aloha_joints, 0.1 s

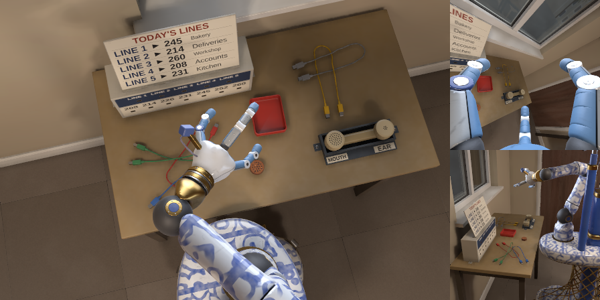R joints -27 -30 10 126 113 -79 -16, 368 -36 503, 67 -67 -33, -60 -74 30, 127, tips 0 -72 147, 62 36 147, -62 36 147. Torso joints 515. Base. Camera 72 58 1510, 24 -5 -97, -22 -97 -1
[-0.471, -0.520, 0.169, 2.193, 1.979, -1.372, -0.275, 0.89, 0.000, -0.072, 0.147, 0.062, 0.036, 0.147, -0.062, 0.036, 0.147, 0.515, 0.000, 0.000, 0.000]

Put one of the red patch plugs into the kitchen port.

[-0.472, -0.502, 0.170, 2.222, 1.982, -1.351, -0.244, 0.79, 0.000, -0.066, 0.147, 0.053, 0.031, 0.147, -0.053, 0.031, 0.147, 0.515, 0.000, 0.000, 0.000]
